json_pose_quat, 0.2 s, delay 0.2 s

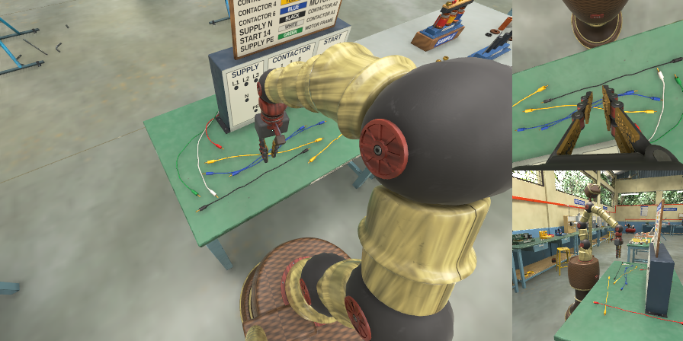R 463 -6 164, 0 0 -100, 0 100 0, 21. Base. Head -17 58. Camera 41 170 787, 50 -15 -85, -29 -96 0
{"arm": {"position": [0.463, -0.006, 0.164], "rotation": [0.002, 0.002, -1.000, 0.002], "gripper": 0.021}, "base": [0.000, 0.000, 0.000], "head": [-0.293, 1.014]}

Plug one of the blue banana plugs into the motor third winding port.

{"arm": {"position": [0.464, -0.007, 0.164]}, "base": [0.042, -0.088, 0.110]}
